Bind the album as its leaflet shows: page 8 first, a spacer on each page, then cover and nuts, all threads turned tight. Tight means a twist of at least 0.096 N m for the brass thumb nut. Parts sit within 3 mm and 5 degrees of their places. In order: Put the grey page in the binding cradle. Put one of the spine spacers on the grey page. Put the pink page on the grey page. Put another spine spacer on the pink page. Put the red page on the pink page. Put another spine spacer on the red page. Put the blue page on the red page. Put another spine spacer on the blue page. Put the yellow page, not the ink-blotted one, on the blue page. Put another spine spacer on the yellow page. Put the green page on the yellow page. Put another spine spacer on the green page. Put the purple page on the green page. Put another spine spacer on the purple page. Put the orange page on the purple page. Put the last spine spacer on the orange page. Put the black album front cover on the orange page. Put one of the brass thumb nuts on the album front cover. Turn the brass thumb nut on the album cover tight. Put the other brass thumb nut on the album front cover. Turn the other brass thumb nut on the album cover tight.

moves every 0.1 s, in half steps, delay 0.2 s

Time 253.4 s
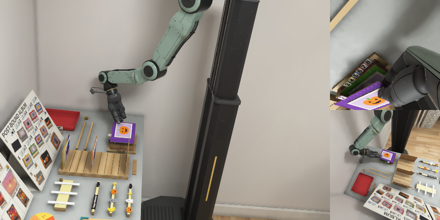C527 R471745679534530411527588540000t518549648i523564651m508554576r487552567e511663675

R499504504
hold
R499502504
R500504502
R500506500
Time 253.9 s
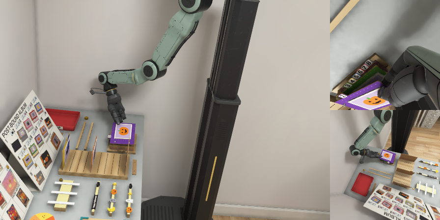C527 R471746680535529411527588539000t519549648i523564651m508554576r487552567e510662676

R500510498
R500510498
R500506500
hold
hold
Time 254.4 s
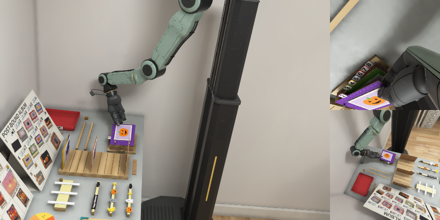C527 R471748679535529411527588539000t519549648i523564651m508554576r487552567e509662676

Rt512526489i504473488
Rt505511497i501488496
Rt500499500i500501500
hold
hold
Rt501500500i500500499
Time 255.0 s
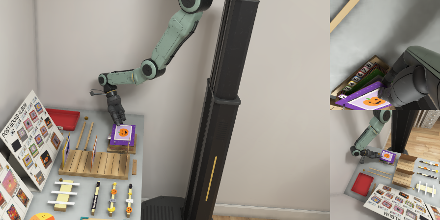C527 R471748680534529411527588539000t518546649i523567651m508554576r487552567e509662676

Rt501498500i500502500
Rt501494499i499506499m500499503r500499502
Rt502493500i499506499m500498508r500498506
Rt501496500i499503499m500497506r500499507
Rm500497506r500499507
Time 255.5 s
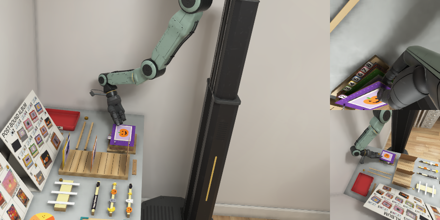C527 R471748679535530411527588540001t519542648i522571650m508553579r487550569e509662676

Rt500501500m500499504r500499506
Rr500499505
Rm500500503
Rm500500503
Rm500501502
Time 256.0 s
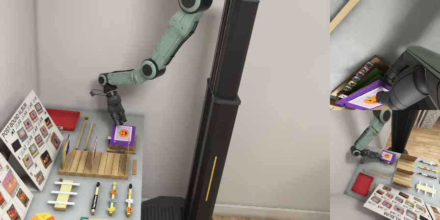C527 R471748679535530411527588540001t520541648i522572650m508551588r487549579e509662676

hold
R500500508m500501501
R497500520
R496498526
R493498527
R492492523504492501500
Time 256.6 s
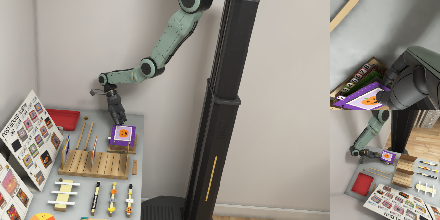C527 R471748683535529411527588539002t520541648i522572650m508552589r487549579e507660679

R487482517509482504500
R484472504513470507500
R483462496516460510500
R485462486517454515500
R489468479514452516500
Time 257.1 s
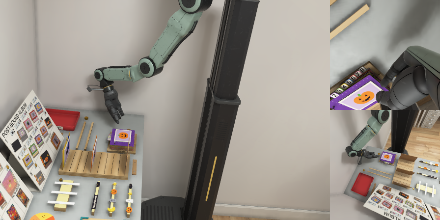C527 R467743687551540423512585552002t520541648i522572650m508552589r487549579e507661675

R492472473513452516500
R495474472512452518500
R499476473512452518500
R499478473511456515500
R499482479509466513500
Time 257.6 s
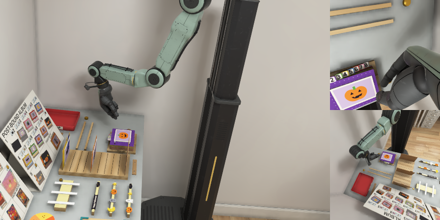C527 R466735682570559459472575560002t520541648i522572650m508552589r487549579e518667661

R500488485506476510500
R500494492501486504500
hold
hold
Rt502501500i499501501m500500501
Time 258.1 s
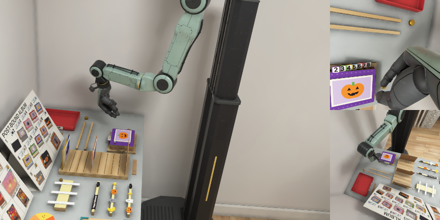C527 R466733679572566477454569556002t520541648i522572650m508552589r487549579e524669657

Rt526511498i499525503m499502515r500499505
Rt551531485i500559495m497526549r499504532
Rt556550467i505581477m495585556r495547562
Rt533561452i511566471m497621520r491610542
Rt500556453i511541471m501598487r491617503
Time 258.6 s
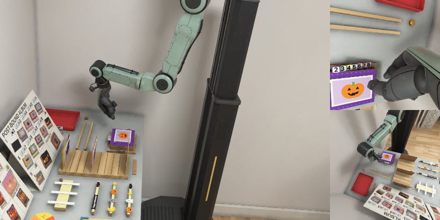C527 R466733679572566476455569556017t570568636i522629646m505580641r485554616e524669657

Rt491533470i509518484r496578473
Rt490513489i504506494
Rt497497505i503494506m500482512r501500500
Rt493488516i503482516m500417520r503449526
Rt484480521i503476519m501377480r508390509
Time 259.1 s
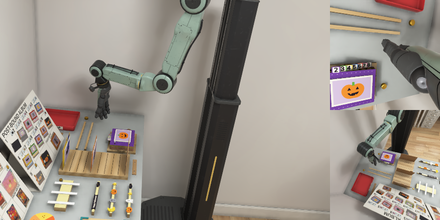C527 R466733679572566476455569556030t573621591i534668620m506673632r477672619e524669657

Rt473479516i502474517m501399437r509384453
Rt476484508r506428431
Rt484492503i500489505m500493468
Ri500493503m500499492
Rt499497501m500501493r500501493
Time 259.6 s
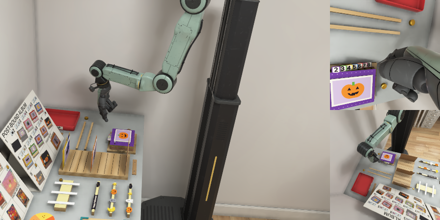C527 R466733679572566477455569556000t543596613i537636643m507547584r487544578e524669657

R499496498501502502500r500502495
R497488495504504509500t500498500
R494478490507506520500t500499500
R494466484511508530500
R492460482514510534500
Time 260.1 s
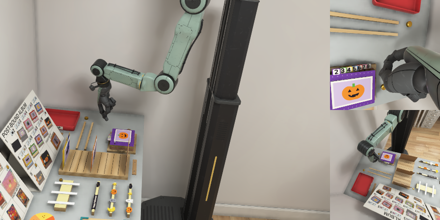C527 R465730678565572477451564559000t541593613i537632645m507548577r487546571e528670655

R492460482516512535500
R492464482515512531500
R493472486511508523500
R494484490507504514500
R497494495502502507500
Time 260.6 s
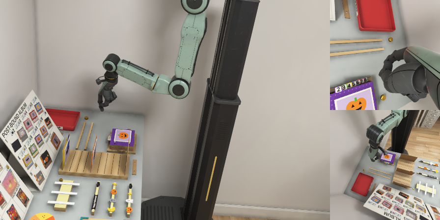C527 R462721674539591483441538572000t541593613i537632645m507548577r487546571e544671651

hold
R500500500
hold
B501500502
B502500508
B505500519
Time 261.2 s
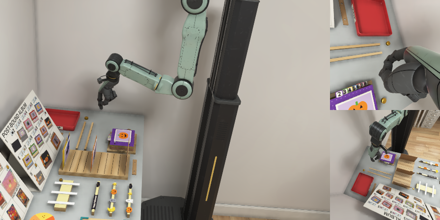C527 R461720673536592484441536572000t541593613i537632645m507548577r487546571e545671651

B509500530
B511500540
R497500497 B513501549
R499500497 B515501555
B517501558
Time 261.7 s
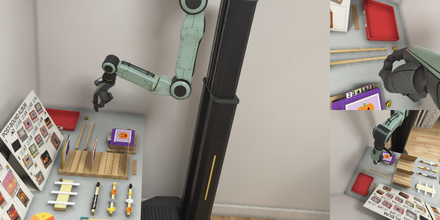C527 R455720662537592487434536566000t541593613i537632645m507548577r487546571e541671648

B517501560
B517501561
B517501559
B516501554
B514501548
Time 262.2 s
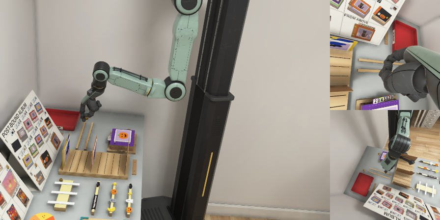C527 R447720635539592496421536549000t541593613i537632645m507548577r487546571e533671641

B511501539
B509500530
B506500519
B503500509
R500500503
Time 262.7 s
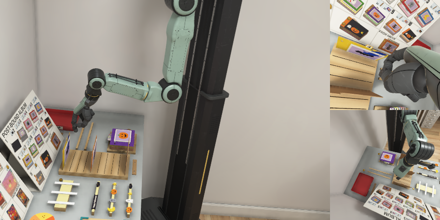C527 R444720616539592503414536536000t541593613i537632645m507548577r487546571e529671636

hold
hold
hold
hold
R505502480
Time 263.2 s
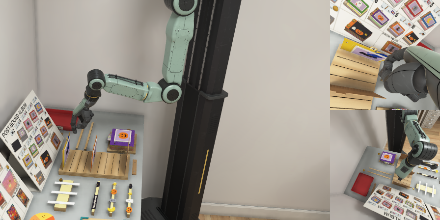C527 R444720615539592503414536535000t541593613i537632645m507548577r487546571e529671636

R510506457500500503500
R514508432500502506500
R518512410499502507500
R521514394499502507500
R525516387499504507500
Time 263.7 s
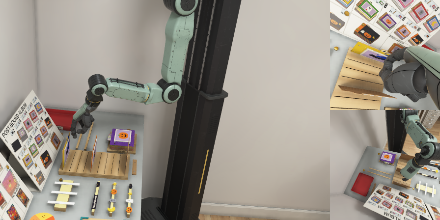C527 R447722601535593503413532536000t541593613i537632645m507548577r487546571e528671636

R532516388499504510500
R548520395498502511500
R568524418498504514500
R583526443498504514500
R592528462499504513500
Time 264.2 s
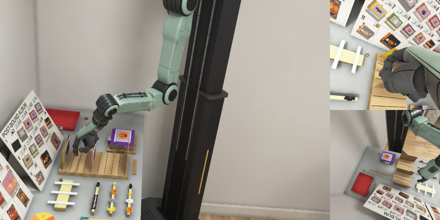C527 R458728572525597503411522539000t541593613i537632645m507548577r487546571e525671632

R594528472498504511500
R594528478498504511500
R594528481499504510500
R596528485500504508500
R596526505500504508500
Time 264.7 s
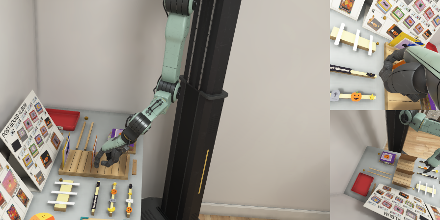C527 R486736564510599502410508543000t541593613i537632645m507548577r487546571e528671637

R594524527499504510500
R584520556500504508500
R571516585502504507500
R559514601502504504500
R552514603502502504500
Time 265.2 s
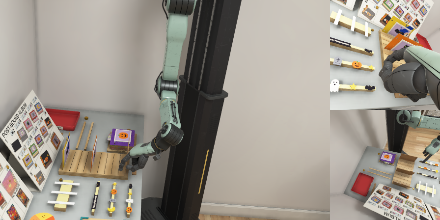C527 R508741575499600502411499546000t541593613i537632645m507548577r487546571e526671648

R543528592502502504500
R531552570
R520562543501502499500
R509552519
R503534506503500497500
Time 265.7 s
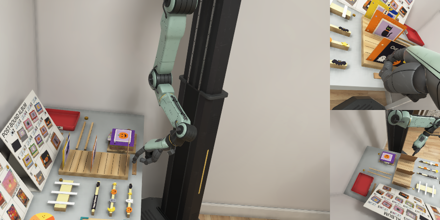C527 R518752596494600501412494547000t541593613i537632645m507548577r487546571e518668659

hold
hold
hold
hold
R500516500
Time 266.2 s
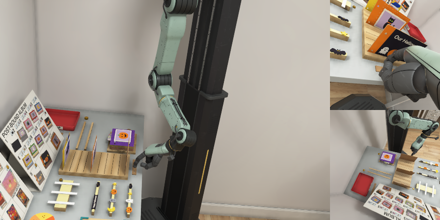C527 R518756596496600502412495547000t541593613i537632645m507548577r487546571e518669658

R500530500
R500528500
R500522500
R500518500
R500514497
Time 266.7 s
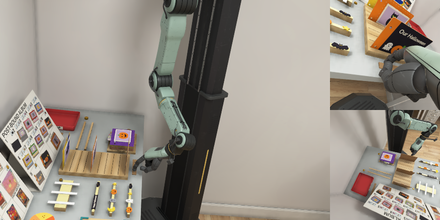C527 R518762596496600503412495547000t541593613i537632645m507548577r487546571e519669655

R505508488
R510502477
R513502471i500498501
R516502465
R516502465i500497502
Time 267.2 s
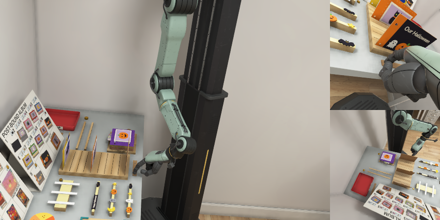C527 R521764591495600503412494547000t541593613i537634644m507548577r487546571e521670650

R514500464
R510500463i500496502
R507502460
R503502462
R503502462
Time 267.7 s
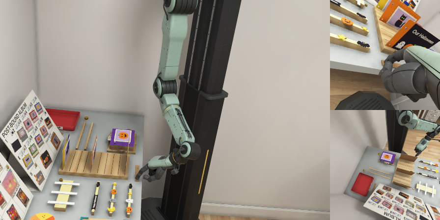C527 R523764581495600503412494547000t541593613i536634645m507548577r487546571e526671641

R503502462
R501502460i501496501
R500502462
R500502462i501496501
R501502463i501496501
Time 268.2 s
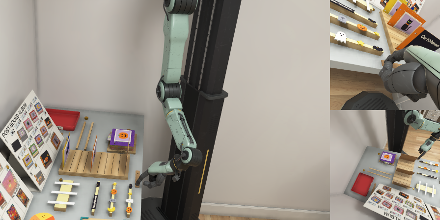C527 R524764571495600503412494547000t541593613i537633645m507548577r487546571e529671632

R501502463
R502502466i501496502
R500500473
R501490484
R500476497
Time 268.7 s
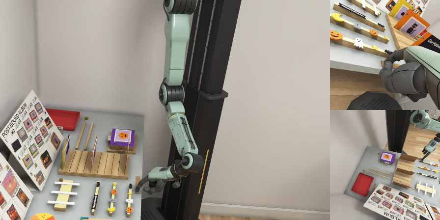C527 R524764562495600503412494547000t541593613i537631645m507548577r487546571e532670623

R500460503i500500499
R500452503i499503499
R499458501
R499470501
R500486500
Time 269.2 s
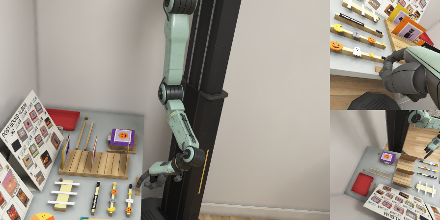C527 R524753562496600502412495547000t541593613i537632646m507548577r487546571e531671627

hold
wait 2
Rt500498503i499500500
Rt499482518i495499501m501501502
Rt492445536i490496502m501502506r500500503
Rt486414533i486494503m501502508r500501505
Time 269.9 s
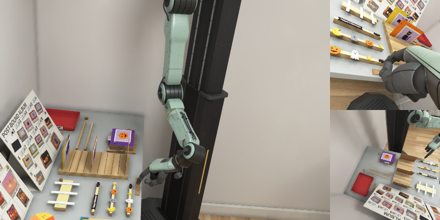C527 R524752562496600503412495547000t541589619i535632646m507548578r487546571e530671628

Rt484422517m501501507r500502507
Rt485446499i493497501m500502506
Rt490473495m500503505r500502504
hold
hold
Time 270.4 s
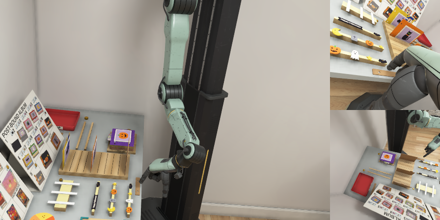C527 R524752562496600503412495547073t523496650i521626648m508551587r487547578e530671628

R497494503t500507501i500496501
R495486506500498500500t500511501i500493502
R492482509500496500500t500513500i500491501
R489478509500496500500t500511500i500493500
R485474513499496499500t500510500i500495499
